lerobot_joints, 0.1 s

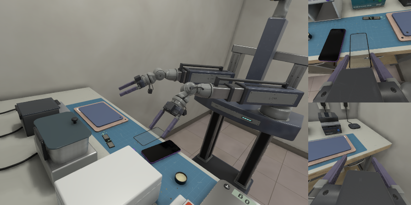R joints 31 7 7 0 -28 0, 586 -492 64, 76 -45 -47, -51 -86 0, 80. L joints -37 44 71 -31 -54 46, 632 -146 11, 72 -2 -69, -3 -100 0, 67. Torso joints 587. Camera 1093 226 419, -67 -61 -42, -70 70 12
{"right_j1.pos": 31.0, "right_j2.pos": 7.4, "right_j3.pos": 7.4, "right_j4.pos": 0.1, "right_j5.pos": -28.0, "right_j6.pos": -0.2, "right_grip.pos": 100, "left_j1.pos": -37.1, "left_j2.pos": 43.8, "left_j3.pos": 71.3, "left_j4.pos": -31.2, "left_j5.pos": -54.2, "left_j6.pos": 45.9, "left_grip.pos": 84, "t1.pos": 587.1}

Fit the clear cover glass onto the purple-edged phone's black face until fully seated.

{"right_j1.pos": 31.0, "right_j2.pos": 7.4, "right_j3.pos": 7.3, "right_j4.pos": 0.0, "right_j5.pos": -28.1, "right_j6.pos": -0.1, "right_grip.pos": 100, "left_j1.pos": -37.1, "left_j2.pos": 43.8, "left_j3.pos": 71.2, "left_j4.pos": -31.1, "left_j5.pos": -54.3, "left_j6.pos": 45.8, "left_grip.pos": 77, "t1.pos": 591.4}
